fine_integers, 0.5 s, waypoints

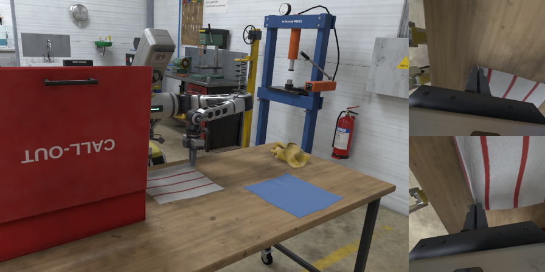R 296 -132 29, 1 1 -100, 100 2 1, 3. L 295 117 30, 0 0 -100, 100 1 0, 3. Base. Camera 1470 -650 573, -78 55 -28, 56 83 5
29610,-13218,2949,22003,22413,132,289,29475,11657,2999,22033,22337,25,296,0,0,0

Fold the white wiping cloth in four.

29610,-13218,3349,22016,22426,78,559,29475,11657,3399,22075,22351,-15,565,2,0,-5
